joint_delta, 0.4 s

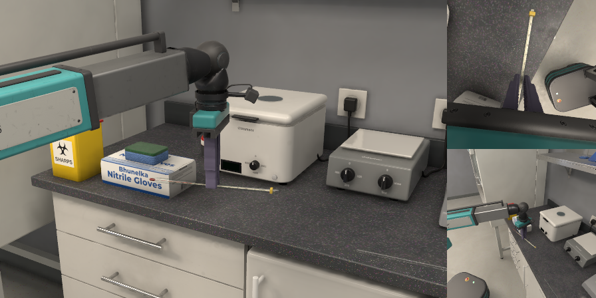R joints 58 95 189 0 -95 61, 419 -603 80, 0 -1 -100, -87 49 0, 10. Torso joints 668. Camera -605 -343 510, 91 -25 -32, -27 -96 0

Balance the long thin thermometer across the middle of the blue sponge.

R459519494501480369498
